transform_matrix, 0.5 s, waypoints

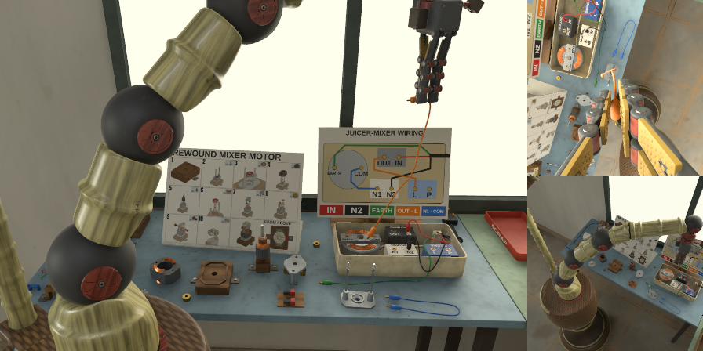R 671 -248 541, 0 -1 -100, -59 -81 1, 10. Base. Camera -227 -553 792, 70 57 -44, 63 -78 -2
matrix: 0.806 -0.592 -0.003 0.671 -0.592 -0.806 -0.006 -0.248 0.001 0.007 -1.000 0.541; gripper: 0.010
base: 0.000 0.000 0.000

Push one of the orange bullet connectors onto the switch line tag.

matrix: 0.825 -0.565 -0.001 0.675 -0.565 -0.825 -0.009 -0.257 0.004 0.007 -1.000 0.540; gripper: 0.000
